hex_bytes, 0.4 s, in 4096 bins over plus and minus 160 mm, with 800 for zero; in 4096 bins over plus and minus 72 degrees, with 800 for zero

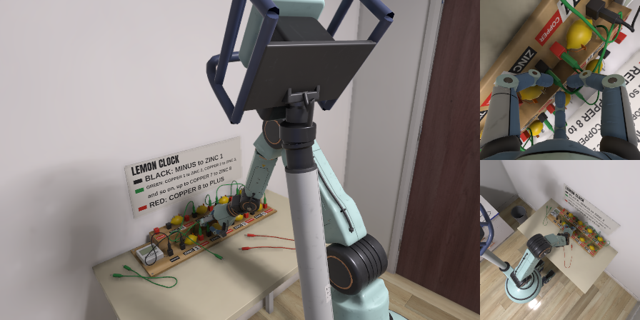R -159 634 997, -71 62 34, -56 -78 27, 24, tips 0 -21 133, 17 10 132, -17 10 133. Base. Camera 697, -1 34 94, 100 4 0

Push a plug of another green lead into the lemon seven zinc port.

7F98197F37F87FE7FDDFB80084C7F57CE7DB7FF8347D77FF800800800
